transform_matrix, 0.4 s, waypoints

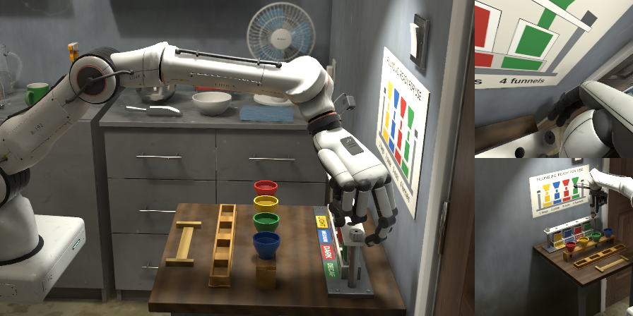R 846 -101 145, -1 1 -100, 73 -68 -1, 65, tips 21 23 177, 34 110 178, 9 109 178, -14 57 94, -31 56 83. Base. Camera 754 -1206 694, -12 93 -35, 99 13 1
matrix: 0.681 0.732 -0.005 0.846 0.732 -0.681 0.010 -0.101 0.004 -0.011 -1.000 0.145; gripper: 0.065; thumb: 0.021 0.023 0.177; index: 0.034 0.110 0.178; middle: 0.009 0.109 0.178; ring: -0.014 0.057 0.094; little: -0.031 0.056 0.083
base: 0.000 0.000 0.000

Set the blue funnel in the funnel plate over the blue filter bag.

matrix: 0.526 0.851 -0.010 0.805 0.851 -0.526 0.007 -0.097 0.000 -0.012 -1.000 0.163; thumb: 0.022 0.023 0.177; middle: 0.008 0.109 0.178; little: -0.030 0.055 0.084
base: 0.000 0.000 -0.001
